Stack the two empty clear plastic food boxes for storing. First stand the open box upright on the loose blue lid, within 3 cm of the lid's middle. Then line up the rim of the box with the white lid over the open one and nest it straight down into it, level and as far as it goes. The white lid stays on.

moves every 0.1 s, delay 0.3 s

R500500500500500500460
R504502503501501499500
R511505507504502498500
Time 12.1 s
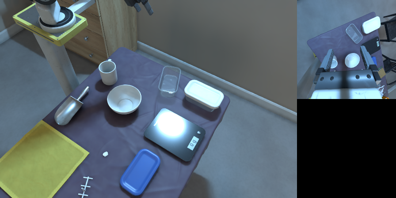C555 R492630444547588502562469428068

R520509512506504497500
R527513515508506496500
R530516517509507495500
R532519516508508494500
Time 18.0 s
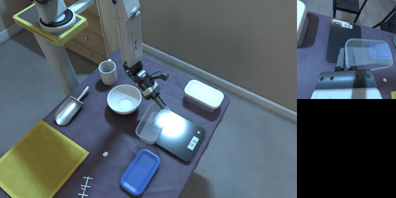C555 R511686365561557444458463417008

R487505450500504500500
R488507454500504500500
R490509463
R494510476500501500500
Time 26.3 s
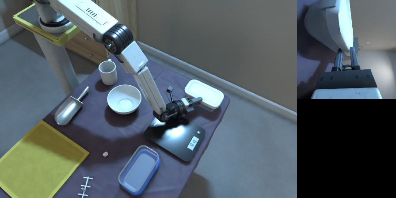C555 R553701387588517544515401508017

R500496500501500499500
R500490500502500497500
R499480498503500495500
R497471496504501492500
R490467490504504492500
R481468482503510495500
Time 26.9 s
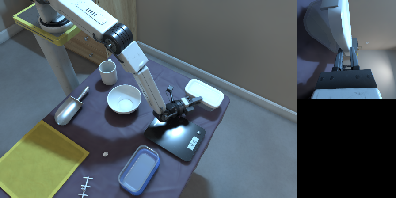C555 R553699387588515544513401507017

R476472476501515499500
R475478475501517500500
R475483475501517500500
R475486474501518500500
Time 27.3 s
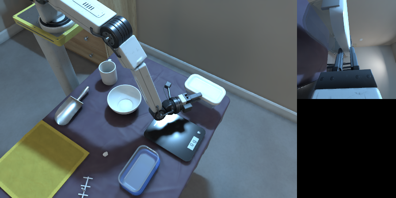C555 R549687383592504538504400501016

R474487473501519500500
R474489474501518500500
R473490474501518500500
R473491473501518500500
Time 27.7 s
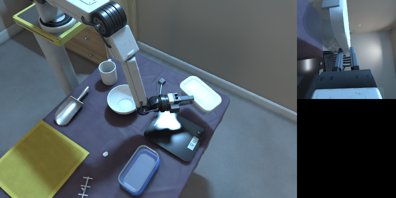C555 R538679372599505514505400499016

R472491473501519499500
R472492473501519499500
R471494473500518500500
R471494473500518500500
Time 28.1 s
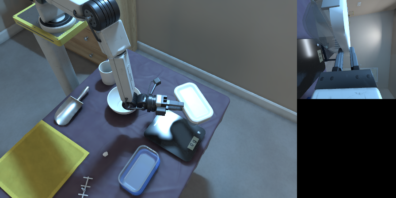C555 R527674360599505487505400497016

R471495473501518500500
R471496473501519500500
R471496473501519500500
R470497473501518500500
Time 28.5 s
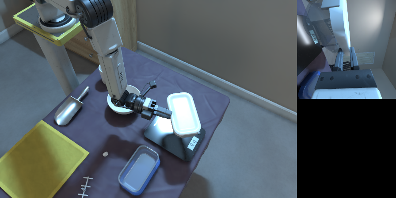C555 R514671349592505461503400495016

R469499473501518500500
R469500474501518500500
R469501474500519500500
R469503474500519500500
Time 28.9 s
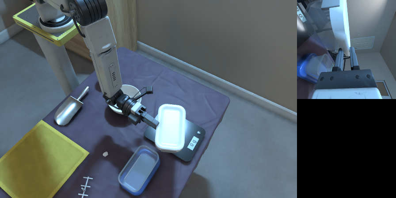C555 R502670338578506438502400493016

R468507473501517499500
R468512473501514499500
R473515478500510500500
R482515486500505500500
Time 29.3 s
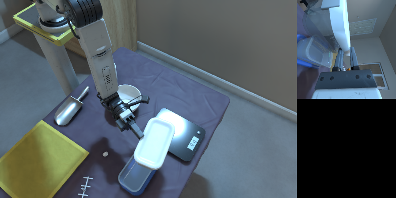C555 R489670326558507419500400492016

R491512493500502500500
R497506497
hold
hold
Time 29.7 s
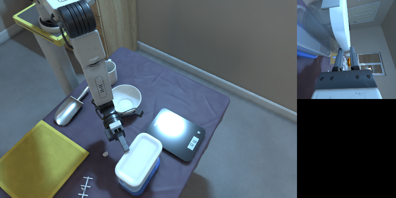C555 R478676317545507411499400491016

R501503500499500500500
R501507501498500501500
R501509501498499501500
R500509500
